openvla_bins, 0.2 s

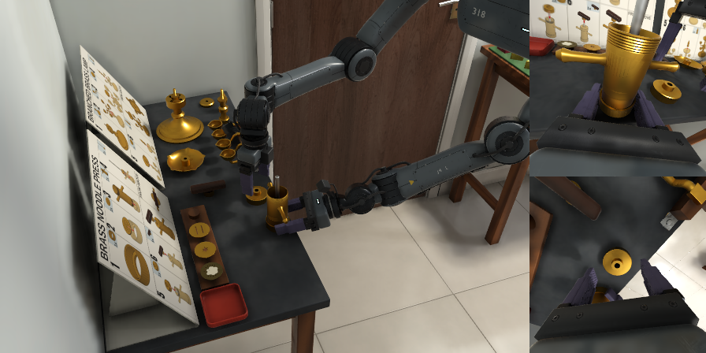R -23 11 1369, 2 77 64, 47 -57 67, 78. L 36 108 1317, -96 26 12, -8 -64 76, 59. Base. Camera 1750, -2 -76 -64

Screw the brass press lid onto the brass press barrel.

130 143 139 128 128 128 211 128 128 128 128 128 128 135 128 128 128
